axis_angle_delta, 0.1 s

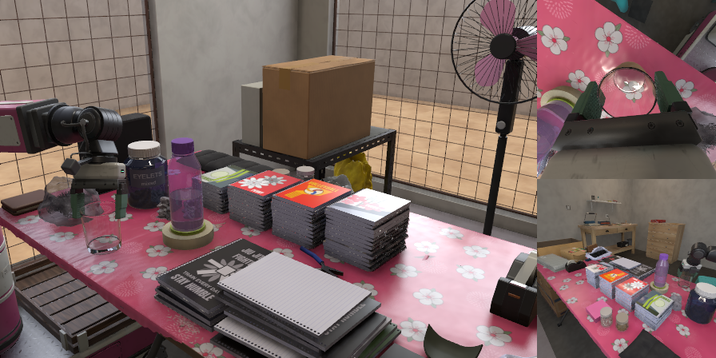R 70 -563 85, -26 -22 -94, -64 77 0, 78. Camera -403 -1467 512, 70 63 -35, 67 -74 0

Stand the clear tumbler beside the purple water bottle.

position: 0.0 0.0 -0.2; rotation: 0.22 -0.82 0.52 0.1; gripper: 9.4
